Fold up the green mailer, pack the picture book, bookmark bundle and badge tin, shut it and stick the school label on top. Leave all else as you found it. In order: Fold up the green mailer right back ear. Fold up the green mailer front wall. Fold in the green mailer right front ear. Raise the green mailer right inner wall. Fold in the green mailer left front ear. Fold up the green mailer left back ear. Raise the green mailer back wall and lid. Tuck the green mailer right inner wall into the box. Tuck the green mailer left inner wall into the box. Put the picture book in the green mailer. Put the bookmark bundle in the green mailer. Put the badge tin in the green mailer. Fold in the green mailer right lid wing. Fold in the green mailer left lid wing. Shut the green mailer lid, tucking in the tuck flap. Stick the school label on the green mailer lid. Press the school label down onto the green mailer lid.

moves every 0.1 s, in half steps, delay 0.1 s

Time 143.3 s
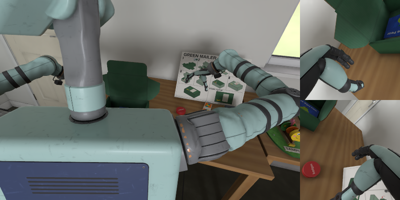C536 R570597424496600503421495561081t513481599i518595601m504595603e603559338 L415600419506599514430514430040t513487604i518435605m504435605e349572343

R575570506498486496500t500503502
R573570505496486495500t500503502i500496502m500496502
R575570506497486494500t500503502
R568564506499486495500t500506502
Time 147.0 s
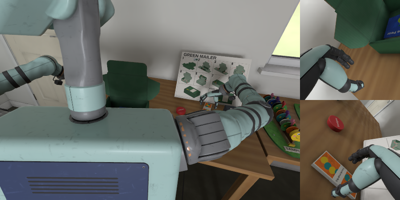C536 R593627426500600500412500548069t513499605i517579606m504582605e597576348 L415600419506599514430514430040t513487604i518435605m504435605e349572343

R499524497t500505501i500497501m500498500
R498520496t500501500i500499500m500498500
R499510497t500504500i500498500m500499500
Rt500509500i500495500m500498500
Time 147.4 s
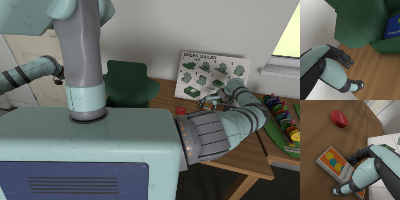C536 R593633426500600500412500548065t513502605i517577606m504580605e596579348 L415600420506599514430514430040t513487604i518435605m504435605e349572343

R499498497t500516500i500490500m500494500
Rt500498500i500500499m500497500
Rt500498500i500501500
Rt500501500i500499500m500497500
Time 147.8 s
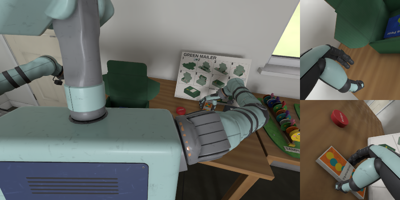C536 R593633426500600500412500548053t513509605i517573606m504577605e596579348 L415600419506599514430514430040t513487604i518435605m504435605e349572343

Rt500512499i500491500m500495500
Rt501516498i500489499m500494500
Rt501515497m500495499
Rt501511498i500492499m500493499
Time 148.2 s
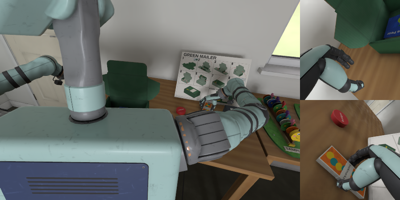C536 R593633426500600500412500548041t513516605i517567605m504572605e596579348 L415600419506599514430514430040t513487604i518435605m504435605e349572343

Rt500504500i500496500m500498500
Rt500498501i500499500m500503501
Rt500497500i500501500m500505500
Rm500504500
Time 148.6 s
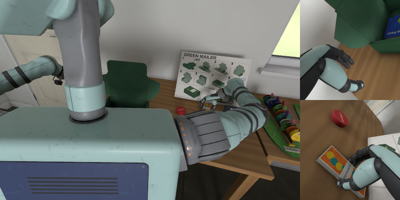C536 R593633426500600500412500548041t513516605i518568605m504571605e596579348 L415600419506599514430514430040t513487604i518435605m504435605e349572343

Rt500498500m500502500
hold
Rt500498500i500498500m500495500
hold
Rm500495500
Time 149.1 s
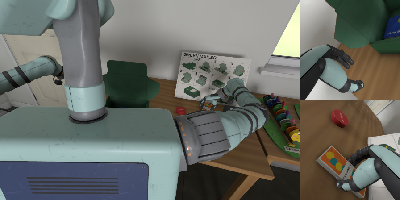C536 R593633426500600500412500548043t513514604i518568605m504571605e596579348 L415600419506599514430514430040t513487604i518435605m504435605e349572343

Rt500502500i500498500m500501500
Rt500508499i500494500m500499500
Rt501514498i500491499m500497500
Rt501517497i500489499
Rt501514497i500489498m500496499
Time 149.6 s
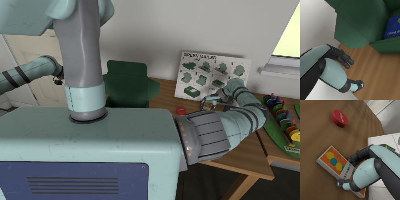C536 R593633426500600500412500548039t513516604i518567605m504568605e596579348 L415600419506599514430514430040t513487604i518435605m504435605e349572343

Rt501515497i499487498m500495499
hold
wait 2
R495476497
R487456495500502500500e513472489
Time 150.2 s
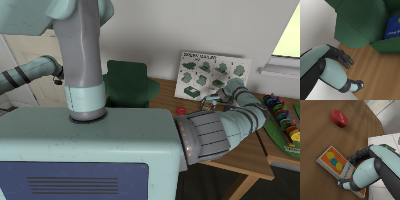C536 R593633426500600500412500548037t512517604i517566605m504567605e596578348 L415600419506599514430514430040t513487604i518435605m504435605e349572343

R462450485500508500500
R437454473500512500500
R420460466500514500500
R410464465502516501500
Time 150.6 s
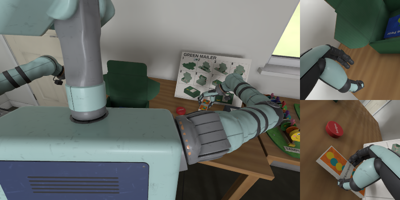C536 R586624424501600500415501553037t512517604i517566605m504567605e601572341 L415600420506599514430514430040t513487604i518435605m504435605e349572343

R408464464501518503500
R408464464499518502500
R410464465499516502500
R410462465501516503500
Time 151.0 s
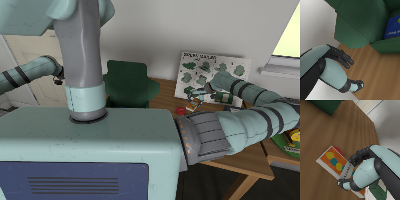C536 R564616415501600500424501565037t512517604i517566605m504567605e606561333 L415600419506599514430514430040t513487604i518435605m504435605e349572343

R410462465501516503500
R410464465499516502500
R409464466499518502500
R410462467501518503500
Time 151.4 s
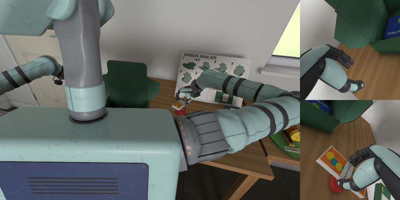C536 R546609408501600500431501573037t512517604i517566605m504567605e605556333 L415600419506599514430514430040t513487604i518435605m504435605e349572343

R415460468501516503500
R426462469499514502500
R455474481500508500500
hold
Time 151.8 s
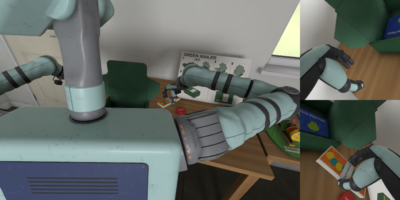C536 R527601401501600500441500581037t512517604i517566605m504567605e602557342 L415600420506599514430514430040t513487604i518435605m504435605e349572343

R499496497499500502500
hold
B499500500
B493505495
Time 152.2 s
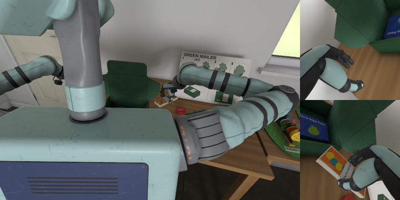C536 R526600401500600500442500581037t512517604i517566605m504567605e602557342 L415600420506599514430514430040t513487604i518435605m504435605e349572343

B481513488
B469521480
B460526475
R494492490 B456529472
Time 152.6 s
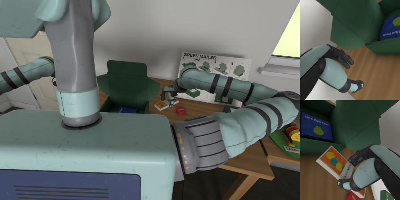C536 R525601389500600500445500584037t512517604i517566605m504567605e597556322 L415600413506599513427513433040t513487604i518435605m504435605e344571336

B458528473
B464524477
B474517484
B487509492
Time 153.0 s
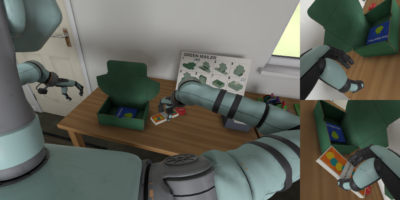C536 R521600368500600500451500587037t512517604i517566605m504567605e590557302 L413599399508599513422514439040t513487604i518435605m504435605e339572331

hold
hold
hold
hold
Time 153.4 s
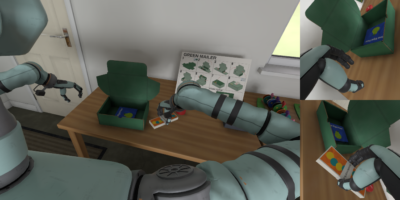C536 R520601366500600500453500588037t512517604i517566605m504567605e588557297 L413600398508599512421514440040t513487604i518435605m504435605e338572330

hold
hold
hold
hold
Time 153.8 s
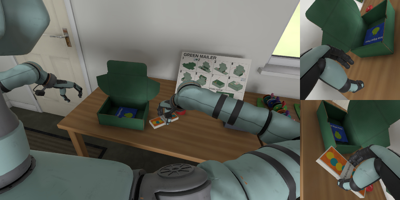C536 R520600365500600500453500588037t512517604i517566605m504567605e588557297 L413600397508599513421514440040t513487604i518435605m504435605e338572330

hold
R469502526500510500500
R439506555500520500500
R427508567500524500500
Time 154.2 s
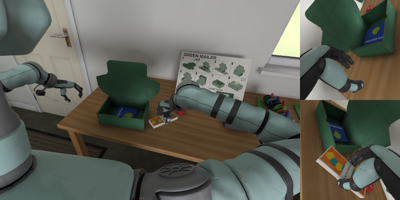C536 R518601367500600500455500589037t512517604i517566605m504567605e587559301 L413600397508599513421514440040t513487604i518435605m504435605e338572330

R425510567503524499500
R426508566503524499500
R428506562502524501500
R428506562502522501500
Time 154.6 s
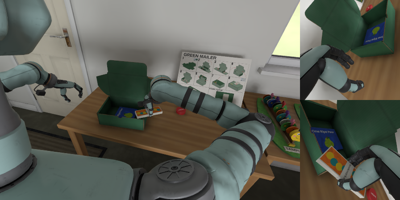C536 R500604384500600499474501597037t512517604i517566605m504567605e569568327 L413600398508599513421514440040t513487604i518435605m504435605e338572330

R428508565503522499500
R427510567503524499500
R428510565503524499500
R428508565502524501500
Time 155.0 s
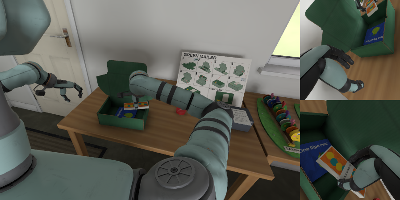C536 R486607397500600499489501599037t512517604i517566605m504567605e554570338 L413600398508599513421514440040t513487604i518435605m504435605e338572330

R434506559502522501500
R460504534503514499500
R487498511
hold
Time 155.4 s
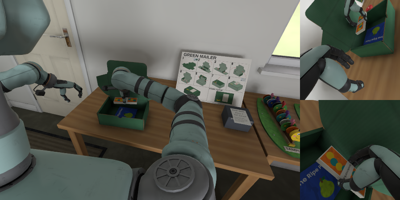C536 R473609409501600499504501600037t512517604i517566605m504567605e536570346 L412600398508599513421514440040t513487604i518435605m504435605e338572330

hold
R502496497502500501500
hold
R501518498
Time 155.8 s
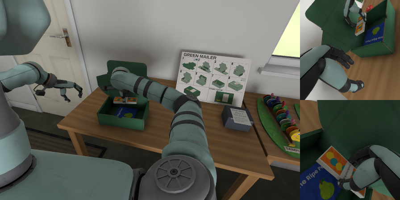C536 R472609409500600500504500600037t512517604i517566605m504567605e535571346 L413600398508599513421514440040t513487604i518435605m504435605e337572330

R502554497
R503572495
R500570496
R499554497
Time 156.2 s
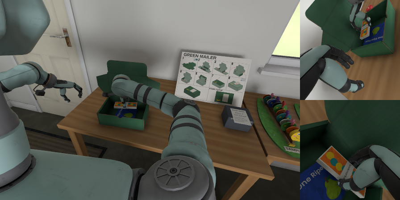C536 R473619409500600500504500600037t512517604i517566605m504567605e535576345 L413600398508599513421514440040t513487604i518435605m504435605e337572330

R502536497
R502520497t501508499i500494500m500498500
Rt500501500i500499500m500499500
Rt500499500i500501500m500501500
